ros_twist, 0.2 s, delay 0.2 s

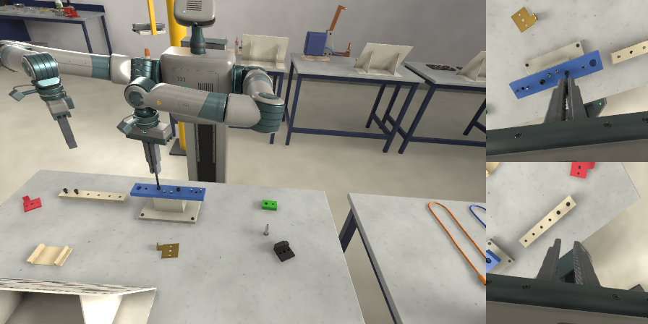R 443 -380 207, 0 0 -100, -74 -68 0, 24. L 525 -63 185, 0 0 -100, -20 -98 0, 5. Base. Camera 1183 224 724, -81 0 -59, -5 100 6

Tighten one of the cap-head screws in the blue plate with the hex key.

right_twist: {linear: {x: 0.000, y: 0.000, z: 0.000}, angular: {x: 0.00, y: 0.00, z: 0.00}}
right_gripper: {position: 0.024}
left_twist: {linear: {x: -0.005, y: 0.000, z: -0.001}, angular: {x: 0.00, y: 0.00, z: 2.02}}
left_gripper: {position: 0.000}
cmd_vel: {linear: {x: 0.000, y: 0.000}, angular: {z: 0.00}}
